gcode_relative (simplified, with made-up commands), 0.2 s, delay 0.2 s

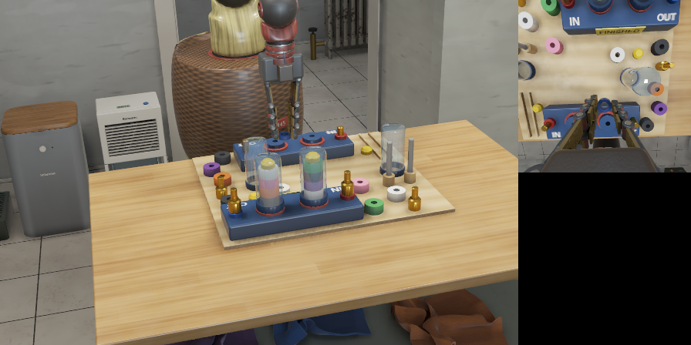R 508 -258 118, 1 -1 -100, -43 -90 0, 28. Base. Camera 1724 -1244 769, -72 54 -44, 62 78 -6

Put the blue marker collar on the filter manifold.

G91 G1 X-31.5 Y-12.3 Z-3.4 A0.0 B0.0 C4.7 S25.7
